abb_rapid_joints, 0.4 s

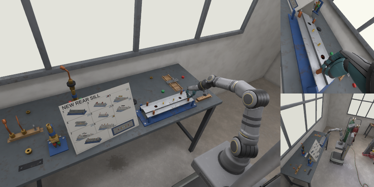R joints 31 19 16 100 34 39 -69, 530 -57 107, 1 0 -100, 87 49 1, 0, tips 12 35 103, 20 45 105, 4 41 102. Torso joints 455. Base. Camera -88 748 960, 63 -39 -67, -48 -88 7
MoveAbsJ [30.9,19.2,15.9,100.3,34.3,39.4,-69.5], vmax, fine, tool0;
g_MoveTo 0.0;
Set_thumb [12.5,35.3,103.2];
Set_index [20.0,44.8,105.2];
Set_middle [4.5,41.1,102.5];
Set_torso [455.2];
Set_base [0.0,0.0,0.0];

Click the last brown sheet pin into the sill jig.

MoveAbsJ [31.0,20.5,16.0,101.1,34.6,37.9,-70.5], vmax, fine, tool0;
Set_thumb [13.5,40.9,101.6];
Set_index [19.1,39.9,103.8];
Set_middle [4.5,41.0,103.3];
Set_torso [454.2];
Set_base [0.0,0.1,0.0];
